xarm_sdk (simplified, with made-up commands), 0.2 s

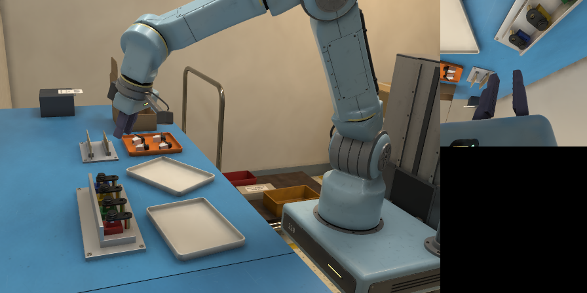R 589 -92 152, 26 -22 -94, 67 74 1, 23. Camera 701 733 419, -35 -87 -34, -93 35 5
arm.set_servo_cartesian([588.9, -92.1, 152.2, 179.5, 19.9, 137.6])
arm.set_gripper_position(269)

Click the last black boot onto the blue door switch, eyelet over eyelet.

arm.set_servo_cartesian([580.3, -92.8, 161.2, 179.6, 19.9, 137.6])
